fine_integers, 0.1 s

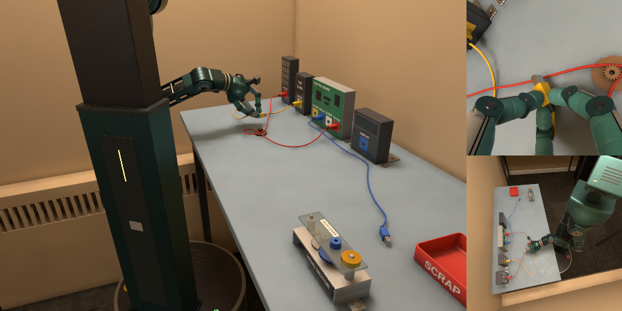R 253 -265 52, 37 -46 -81, -68 46 -57, 8, tips 0 -9 151, 12 7 153, -12 7 153. Base. Camera -855 -624 461, 83 34 -44, 35 -93 -6
25331,-26469,5242,-12764,25661,-9076,817,0,-926,15105,1216,702,15281,-1200,693,15258,0,0,0

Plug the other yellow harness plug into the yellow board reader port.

25816,-28719,5156,-14628,26353,-10179,0,0,-674,14953,420,262,14833,-405,254,14838,1,0,-2
